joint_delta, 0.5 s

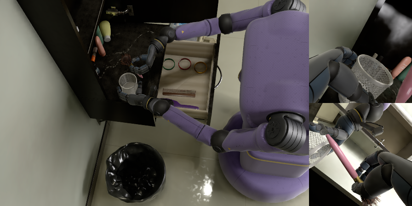R joints 56 16 -35 82 -90 32 39, 716 -39 416, 93 36 -3, -36 93 -2, 12, tips 17 27 105, 26 54 106, 7 55 106. L joints 47 -4 -26 63 4 -19 84, 739 -2 280, 45 -83 -34, -88 -48 0, 83, tips 17 11 104, 26 -92 107, 7 -92 107. Torso joints 180. Camera 385 717 1755, 14 -40 -91, -98 -17 -8

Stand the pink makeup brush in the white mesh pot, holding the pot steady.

R555399522375515438387488t500515495i500490496m500495499 L505491504487495504498500
